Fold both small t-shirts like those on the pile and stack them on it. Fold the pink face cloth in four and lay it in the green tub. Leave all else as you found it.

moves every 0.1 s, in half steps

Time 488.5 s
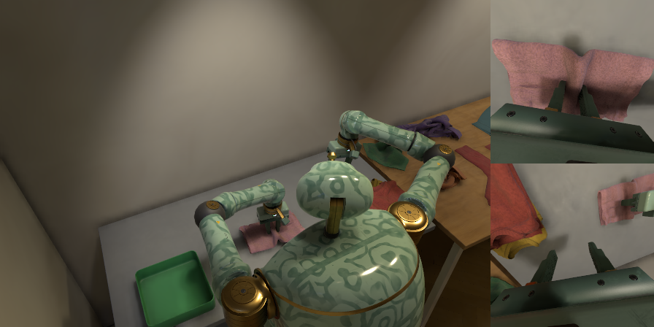C539 R573734521483598498406483469060e644695488 L513783491500600500403500475026e464704442

L501504498500500500496
hold
hold
hold
L498504499500500500495
hold
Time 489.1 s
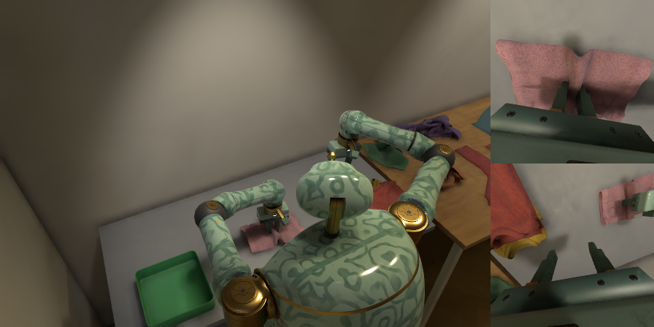C539 R573734521483598498406483469060e644695488 L513783491500600500403500475019e464704442

hold
hold
L501504498500500500495
hold
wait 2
L498504499500500500495
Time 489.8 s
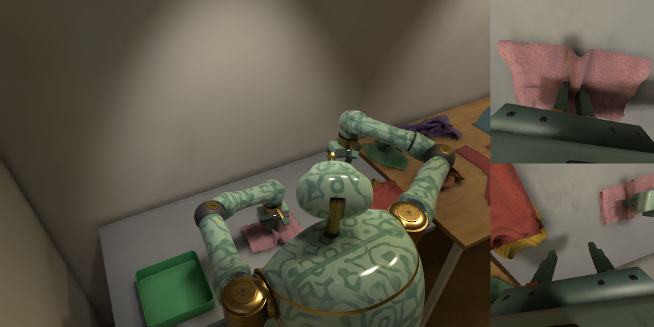C539 R573734521483598498406483469060e644695488 L513783491500600500403500475015e464704442

hold
hold
hold
L501504498500498500494
hold
hold
